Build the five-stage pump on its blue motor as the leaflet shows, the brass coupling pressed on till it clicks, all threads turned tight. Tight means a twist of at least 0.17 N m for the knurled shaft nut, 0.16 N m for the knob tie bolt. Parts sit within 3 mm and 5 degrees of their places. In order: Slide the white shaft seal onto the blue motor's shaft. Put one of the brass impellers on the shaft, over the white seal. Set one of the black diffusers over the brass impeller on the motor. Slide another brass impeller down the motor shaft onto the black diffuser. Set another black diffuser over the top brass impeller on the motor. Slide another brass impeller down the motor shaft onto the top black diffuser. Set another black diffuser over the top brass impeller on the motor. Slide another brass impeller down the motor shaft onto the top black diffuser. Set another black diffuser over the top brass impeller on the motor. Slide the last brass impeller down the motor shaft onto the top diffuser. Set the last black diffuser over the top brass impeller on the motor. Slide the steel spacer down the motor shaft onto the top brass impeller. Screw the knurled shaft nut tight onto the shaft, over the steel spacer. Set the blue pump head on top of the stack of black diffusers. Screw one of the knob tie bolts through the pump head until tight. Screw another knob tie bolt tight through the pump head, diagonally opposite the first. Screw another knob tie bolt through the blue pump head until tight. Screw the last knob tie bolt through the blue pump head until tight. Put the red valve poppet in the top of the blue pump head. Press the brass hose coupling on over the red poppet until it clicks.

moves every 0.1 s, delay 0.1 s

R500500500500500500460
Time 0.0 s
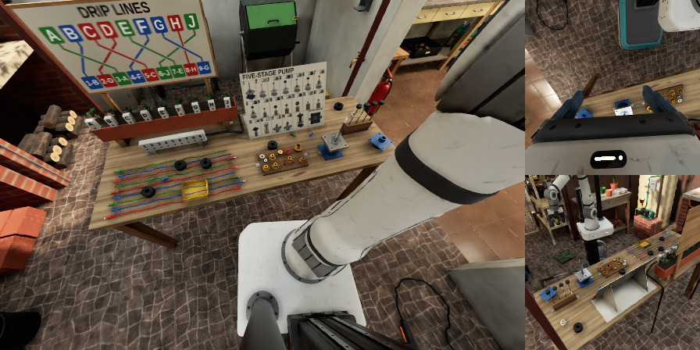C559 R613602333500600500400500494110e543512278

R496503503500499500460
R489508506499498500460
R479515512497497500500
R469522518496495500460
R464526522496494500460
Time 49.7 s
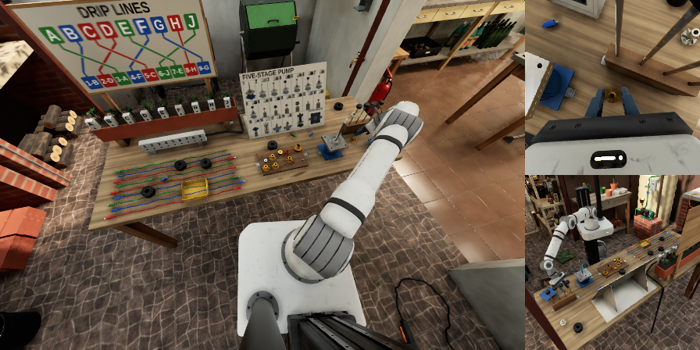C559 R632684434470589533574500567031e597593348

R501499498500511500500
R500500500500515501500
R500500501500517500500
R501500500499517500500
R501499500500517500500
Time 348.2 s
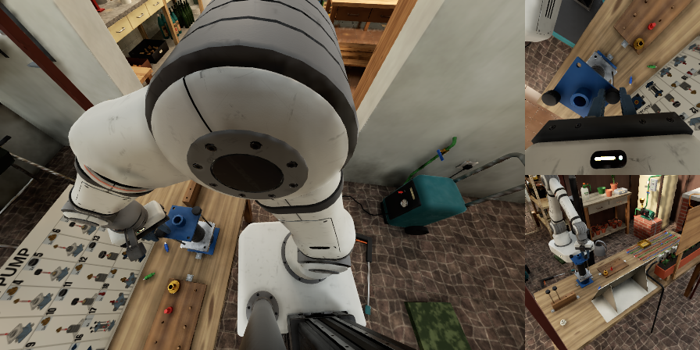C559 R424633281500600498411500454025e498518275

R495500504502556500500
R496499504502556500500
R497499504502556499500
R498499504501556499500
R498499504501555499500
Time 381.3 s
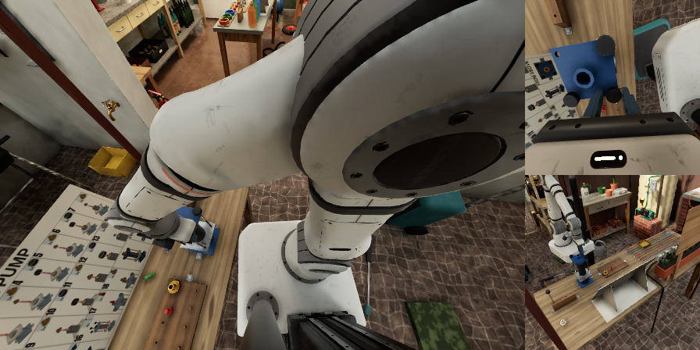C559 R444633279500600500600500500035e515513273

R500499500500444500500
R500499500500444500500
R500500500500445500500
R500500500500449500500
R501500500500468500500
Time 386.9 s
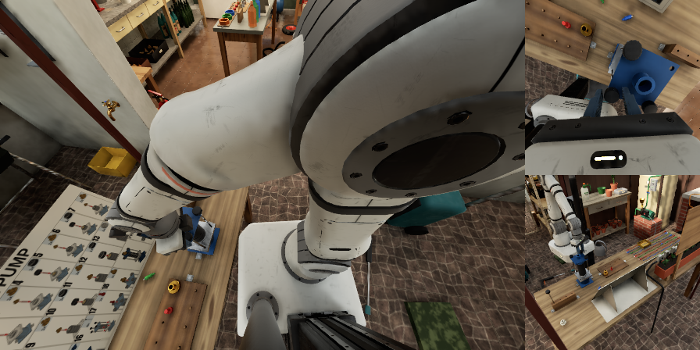C559 R444633279500600500449500586035e515513273

R500500500500445500500
R500500500500444500500
R500500500500444500500
R500500500500445500500
R500500500500445500500
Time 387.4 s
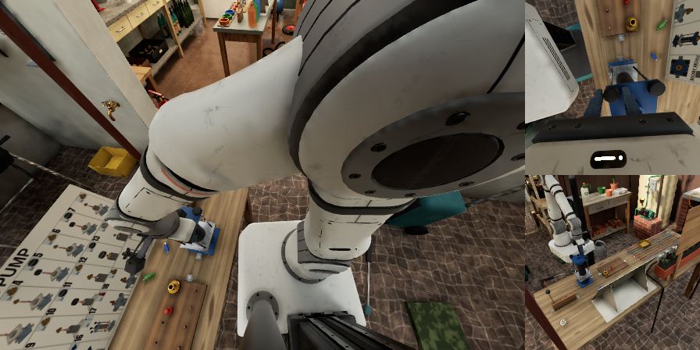C559 R444633279500600500400500499035e515513273

R500500500500445500500
R500500500500445500500
R500500500500444500500
R500500500500444499500
R500499500500445499500
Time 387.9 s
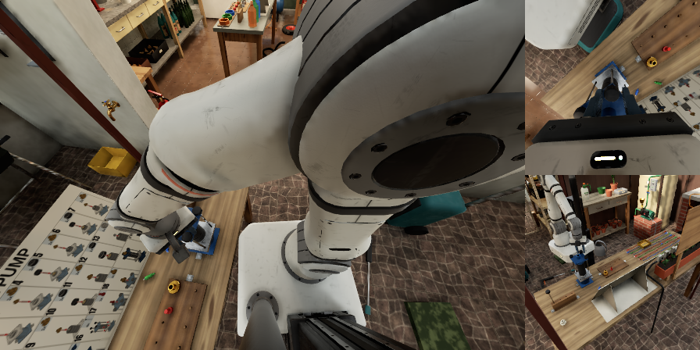C559 R444633279499600500451500413035e515513273

R500499500500445500500
R501500500499445500500
R501500500500445500500
R499500500500444500500
R500500500500444500500
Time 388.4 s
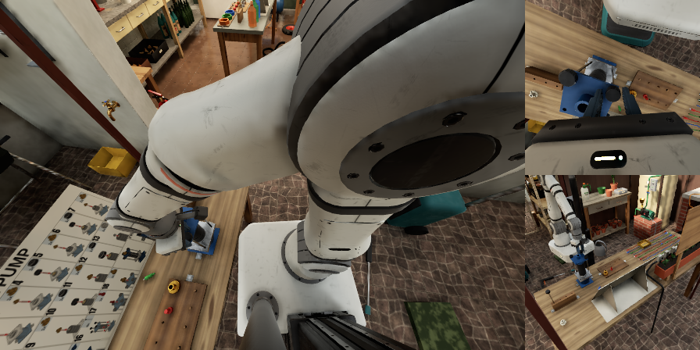C559 R444633279500600500550500414035e515513273

R500500500500445500500
R500500500500445500500
R500500500500445500500
R500500500500445500500
R500500500499444500500
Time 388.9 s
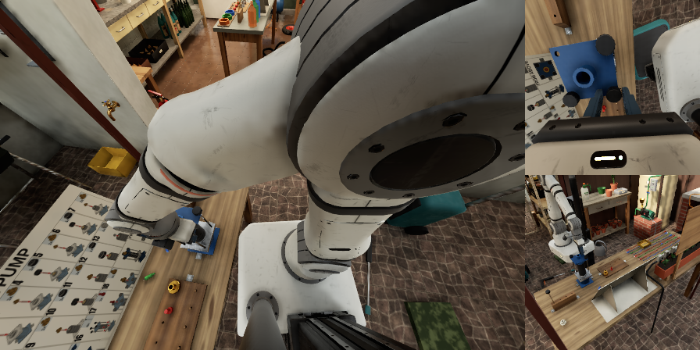C559 R444633279500600500600500500035e515513273

R500499500499444500500
R500500500500445500500
R500500500500445500500
R500500500500448500500
R500500500500468500500
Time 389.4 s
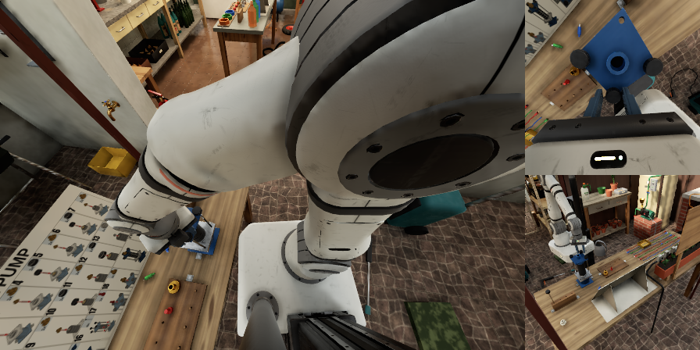C559 R444633279500600500551500586035e515513273

R500500500500489500500
hold
hold
R500500500500500500465
hold
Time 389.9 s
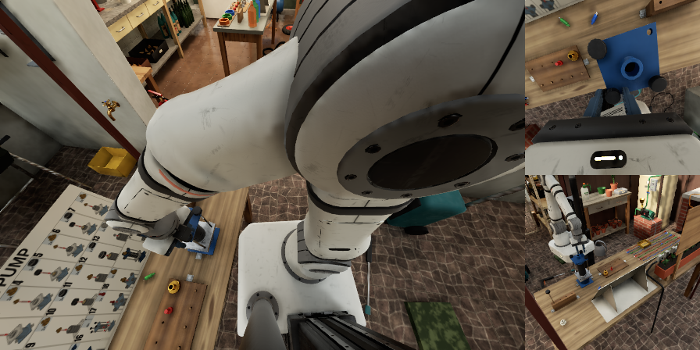C559 R444633279500600500533500594035e515514273

hold
hold
R500499500500504500500
R500499500500523500500
R500499500500544501500
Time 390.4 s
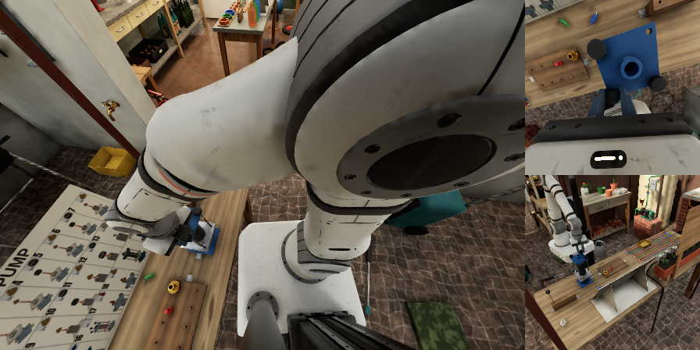C559 R444633279500600500539499592025e515514273

R500499499500554501500
R500499499500556500500
R499499498500556500500
R499499498500556500500
R498499498500556500500
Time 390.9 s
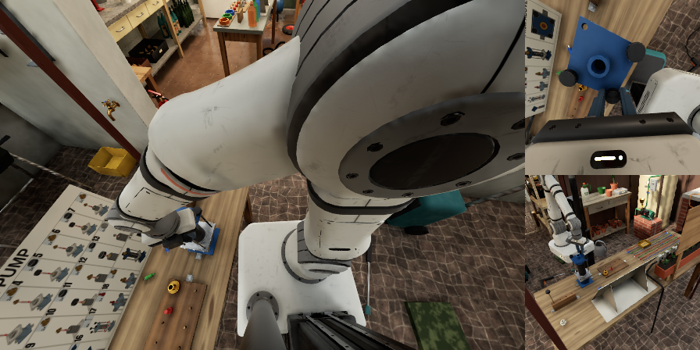C559 R444633279500600500599500517025e515513273

R498499498500556500500
R497499498500556500500
R497499498500556500500
R496499498500556500500
R496499499500556501500
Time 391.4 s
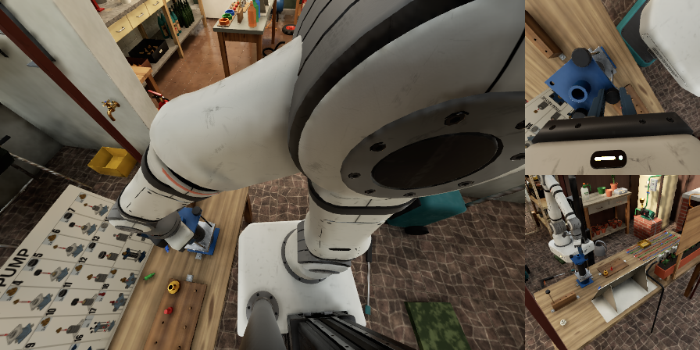C559 R444633279501600500564500423025e515513273

R495499499500556501500
R495500500501556501500
R495499500501555501500
R495499501501555501500
R495499501501556501500
